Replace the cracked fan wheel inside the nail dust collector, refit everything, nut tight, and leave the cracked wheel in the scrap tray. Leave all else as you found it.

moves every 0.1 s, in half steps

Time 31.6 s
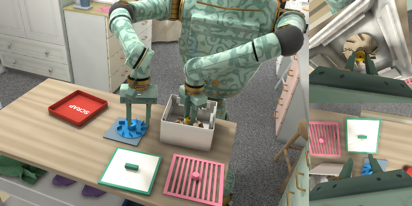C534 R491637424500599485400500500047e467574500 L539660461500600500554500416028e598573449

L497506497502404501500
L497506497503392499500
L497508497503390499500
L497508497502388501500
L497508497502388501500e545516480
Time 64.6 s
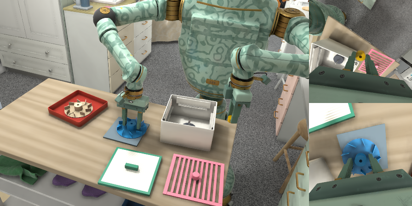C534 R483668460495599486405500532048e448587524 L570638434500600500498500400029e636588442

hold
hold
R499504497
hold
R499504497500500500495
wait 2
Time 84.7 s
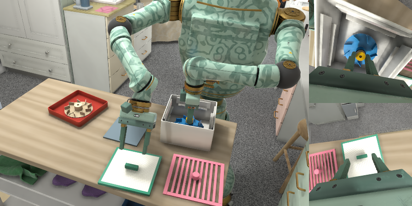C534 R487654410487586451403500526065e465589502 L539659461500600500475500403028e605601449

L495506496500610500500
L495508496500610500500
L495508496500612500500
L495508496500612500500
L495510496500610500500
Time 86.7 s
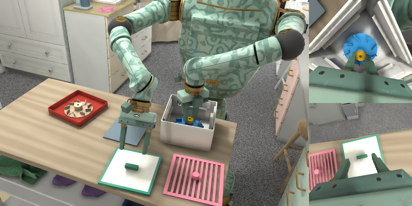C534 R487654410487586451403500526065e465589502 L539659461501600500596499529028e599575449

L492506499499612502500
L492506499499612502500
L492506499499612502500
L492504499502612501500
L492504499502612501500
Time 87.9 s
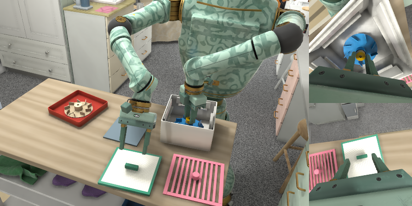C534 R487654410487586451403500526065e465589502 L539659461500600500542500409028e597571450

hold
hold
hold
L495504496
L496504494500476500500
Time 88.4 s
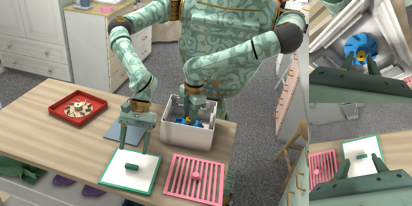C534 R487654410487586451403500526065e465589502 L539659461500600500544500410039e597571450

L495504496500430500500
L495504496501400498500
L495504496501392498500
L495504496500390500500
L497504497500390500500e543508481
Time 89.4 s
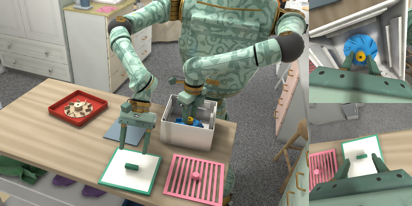C534 R487654410487586451403500526065e465589502 L539659461500600500565500576039e600577448

L497504497500390500500
L495504496500390500500
L495504496500390500500
L495504496500388500500
L497506497501390498500
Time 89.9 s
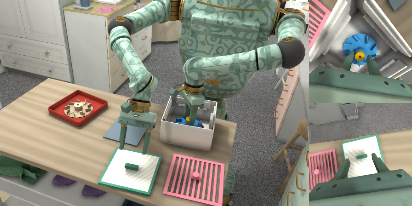C534 R487654410487586451403500526065e465589502 L539659461500600500467500594039e601582447

L495504496501390498500
L495504496500390500500
L496504494500390500500
L497504497500390500500
L497504497500390500500
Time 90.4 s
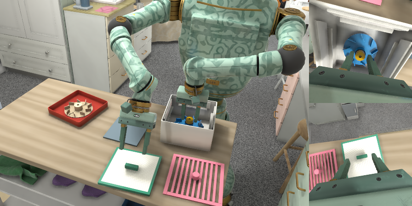C534 R487654410487586451403500526065e465589502 L539659461500600500402500519039e603588447

L495506496501390498500
L495504496501388498500
L495504496500390500500e544532490
L497504497500390500500
L497506497500390500500
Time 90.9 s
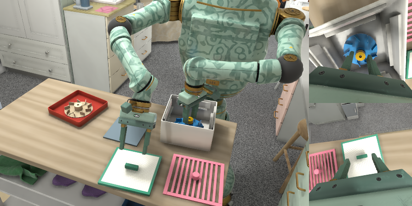C534 R487654410487586451403500526065e465589502 L539659461500600500434500425039e605596448

L495504496500390500500
L494504498501390498500
L494504498503414499500
L495504496500458500500
L497506497500490500500
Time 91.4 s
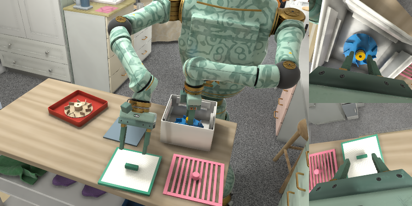C534 R487654410487586451403500526065e465589502 L539659461500600500499500400039e606602449

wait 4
L494504498
hold
hold
hold
L494502498500500500484
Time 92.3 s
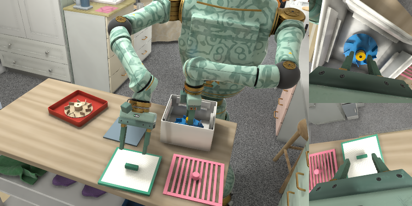C534 R487654410487586451403500526065e465589502 L539659461500600500499500400039e606602449

hold
hold
hold
L494504498500524500494
L494504498500570500500
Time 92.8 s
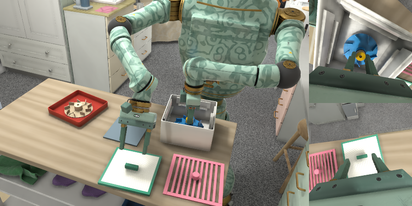C534 R487654410487586451403500526065e465589502 L539659461500600500484500401028e605602449

L494506498500600500500
L494506498500608500500
L494506498500610500500
L495508496498610499500
L493508495499610502500
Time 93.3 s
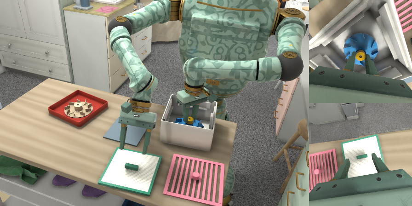C534 R487654410487586451403500526065e465589502 L539660461500600501407501462028e604594448

L493508495499612502500
L492508497499612502500
L492508497499610502500
L492508497499610502500
L492508497499610502500
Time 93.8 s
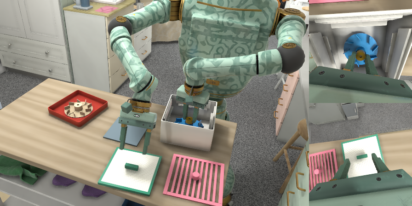C534 R487654410487586451403500526065e465589502 L539660461501600500421500561028e602586447

L491508497499612502500
L491508497499612502500
L491508497499612502500
L490508499499610502500
L490508499501610503500
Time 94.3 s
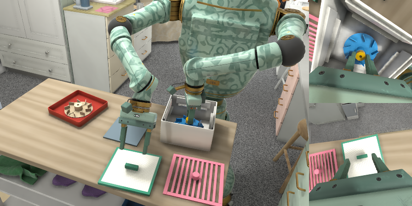C534 R487654410487586451403500526065e465589502 L540660461501600500512500599028e601580448

L490508499501612503500
L490508499499612502500
L490508499499612502500
L489508500501612503500
L489508500499610502500
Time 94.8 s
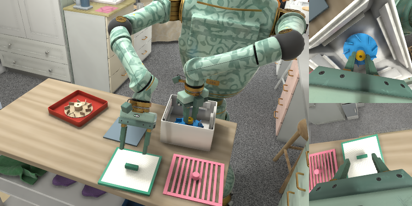C534 R487654410487586451403500526065e465589502 L539660461501600500592499539028e599576449

L491508501499610502500
L491506501501612503500
L491506501502612501500
L491504501502610501500
L491504501501610503500
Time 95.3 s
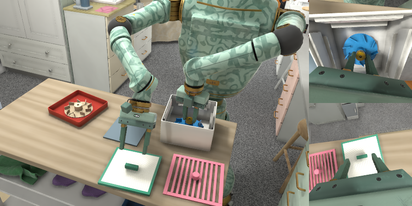C534 R487654410487586451403500526065e465589502 L539660461501600500580499440028e597572450

L491504501502612501500
L491502501502588501500
L492502499502542501500
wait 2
L494502498500500500500
hold
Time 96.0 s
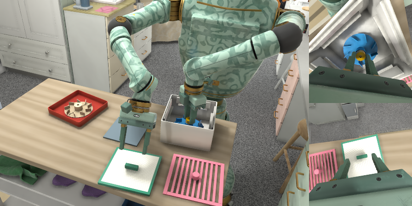C534 R487654410487586451403500526065e465589502 L539660461501600500541499409028e596571450

hold
hold
L494502498500500500500
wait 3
L494502498500500500511
hold
L497504497500498500500
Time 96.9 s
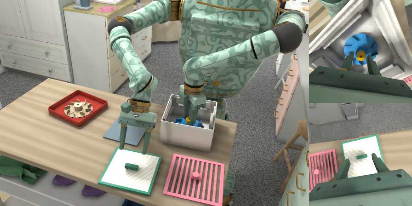C534 R487654410487586451403500526065e465589502 L539660461500600500541499409039e597571450

R498514495 L495504496502468501500
R497526490 L493504495502424501500
R496538488 L493504495500398500500
R494546485 L495504496501390498500
R494548485 L495504496501390498500
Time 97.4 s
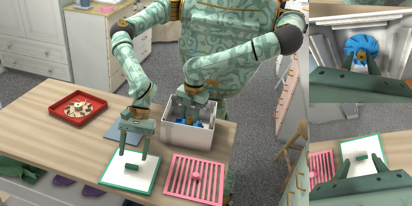C534 R486660409487586451403500526065e468593501 L539660461500600500589500455039e597573450

R496544488 L495504496500390500500
R496536488 L495504496500390500500
R497528490 L497504497500390500500
R498522493 L497504497500390500500
R496512494500500500474 L495504496500390500500
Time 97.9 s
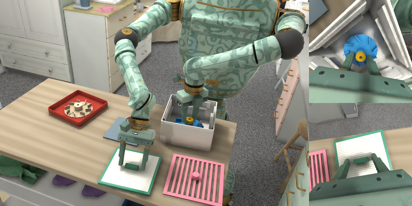C534 R486668407487586451403500526065e472598499 L539660461500600500584500554039e599575449

L496504494501390498500
R497504497 L495504496503388499500
L497506497500388500500
L497506497500390500500
R498504495500500500495 L495504496500390500500
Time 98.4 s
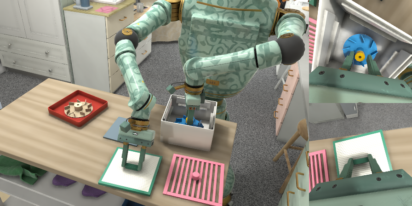C534 R486669407487586451403500526044e472598499 L539660461500600500495500600039e600580448

L495504496501390498500
L495504496501390498500
L497504497500390500500
L495504496500390500500
L495504496501390498500
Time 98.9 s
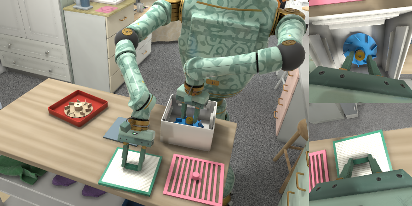C534 R486668406486586450404500526044e472598499 L539660461500600500411499546039e602585447

L495504496501390498500
L497504497500390500500
L497504497500388500500
L495506496501390498500
L495506496501390498500
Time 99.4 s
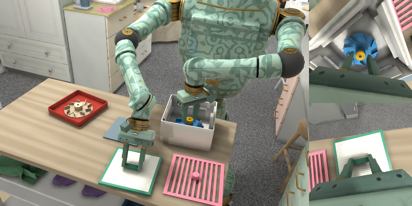C534 R486668406486586450404500526044e472598499 L539660461500600500415500447039e604591447

L495504496500390500500e543532492
L497504497500390500500
L497504497500390500500
L496506499501418498500
L494504498501464498500
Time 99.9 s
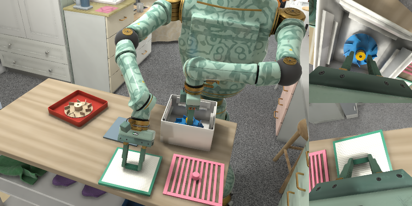C534 R486668406486586450403500526044e472598499 L539660461500600500495500400039e605599448

hold
L495504496500500500500
hold
L497504497500500500484
hold
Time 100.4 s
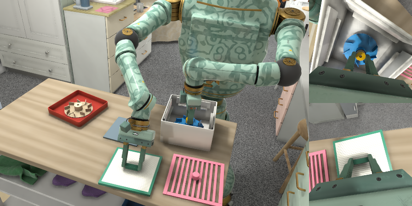C534 R486669406486586450403500526044e472598499 L539660461500600500499500400028e605599449

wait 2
L494504498500502500494
L494510498500510500500
L494518498500526500500
R497506497 L494522498500544500500
R497506497501500498500 L495524496500560500500
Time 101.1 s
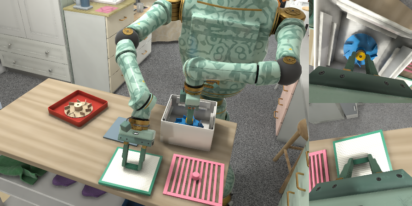C534 R486668407486586450404500526044e472598499 L539660461500600500481500402028e605598448

L495524496500558500500
R494506494500500500500 L495504496500476500500
hold
hold
hold
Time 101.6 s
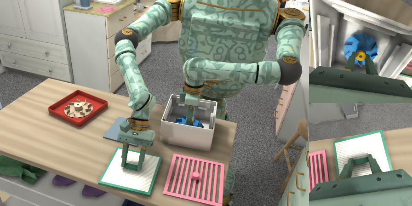C534 R486669407486586450404500526044e472598499 L539660461500600500480500402028e605598448

hold
L493514495500508500500
L493522495500516500500
L493524495500518500500
L493524495500516500500
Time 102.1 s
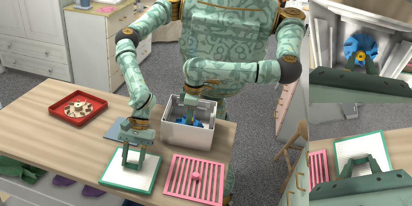C534 R486668407486585450404500526044e472598499 L539660461500600500472500404028e605597448

L493524495500516500500
L493524495500516500500
L493524495500516500500
L493524495500516500500
L493524495500516500500
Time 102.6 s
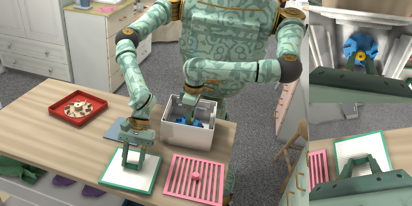C534 R486668407486585450404500526044e472598499 L539660461500600500460500408028e605596448

L493524495500516500500
R494506494 L495504496500500500500
hold
hold
hold
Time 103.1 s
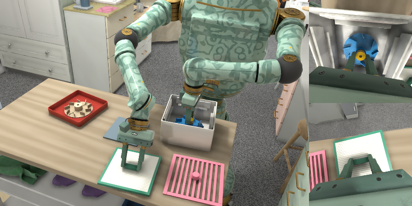C534 R486668406486586450404500526044e471598499 L539660461500600500459500409028e605596448

hold
L493504495500500500511
hold
hold
R497506497
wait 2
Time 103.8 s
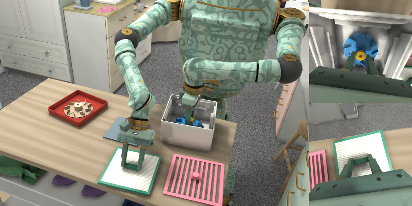C534 R486668407486586450404500526044e472598499 L539660461500600500459500409039e605596448

hold
L496504499
hold
hold
L495504496500546500500
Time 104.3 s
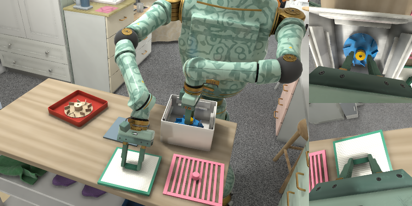C534 R486668407486586450404500526044e472598499 L539660461500600500455500411039e605596448

L494504498500592500500
L494504498500608500500
L496504499501610498500
L497504497498610499500
L495500496500602500500
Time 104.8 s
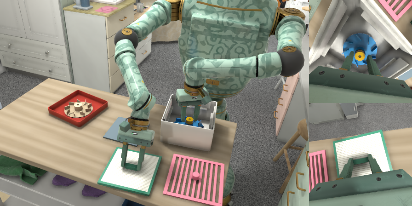C534 R486668407486586450404500526044e472598499 L539660461500600500400500491039e603589447

L494486498500564500500
L496468494500524500500
L499450478495510502500
R499502496 L502440458490514505500
R499488497 L507444437485520506500
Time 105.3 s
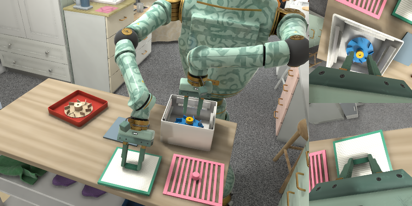C534 R486668407486586450404500526044e472598499 L540647455497600495402498518039e605580446

R497468497 L510454421483522507503
R495442496 L512470411482526509500
R499422497 L512486405480528510500
R503410503 L512498398478528509500
R508410513 L513504395478528509500
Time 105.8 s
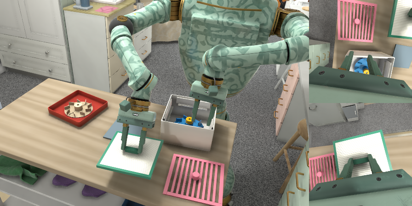C534 R486648408486585450403500526044e467588501 L544641431485597479410495543042e617574443

R519424532 L515514395480528510500
R534442550 L515526397480528510503
R545468566 L513538401478528509500
R552488577 L511546407480526510500
R557502579 L512546417482524509500
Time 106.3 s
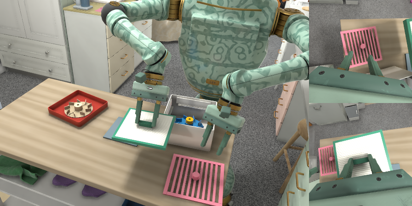C534 R498636424486585450404500526044e459577508 L548649405469590468424497565045e627581442

R560508576 L509542431485520507500
R565512574e522472478 L505532449487514506500
R568514572 L501522466492508504500
R573514570 L498514482
R574516566
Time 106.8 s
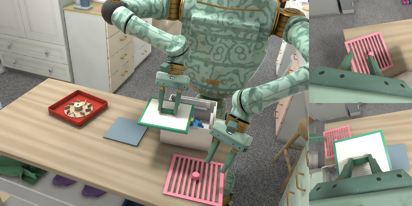C534 R518637444486585450403500526044e459574508 L550654396463586465431500573045e630588442

R575516564500500500500
R573516559 L497504497
R563514549
R551514541
R536512530e570482450
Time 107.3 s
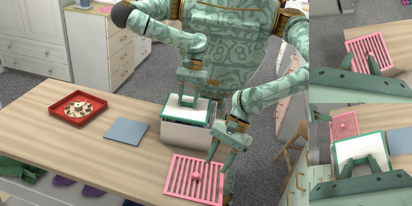C534 R536640458486585450404500526044e469574499 L550654396463586465431500572045e630588442

R523508519e563476458
R510504508
hold
hold
hold
hold
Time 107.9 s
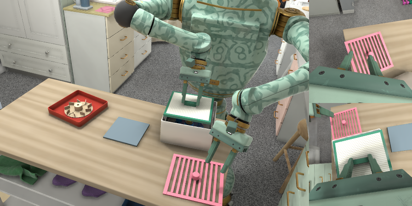C534 R538641460487585450403500526044e472572497 L550654396463586465431500572045e630588442

hold
hold
hold
R495502496 L498504495
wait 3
R497512497504498501500
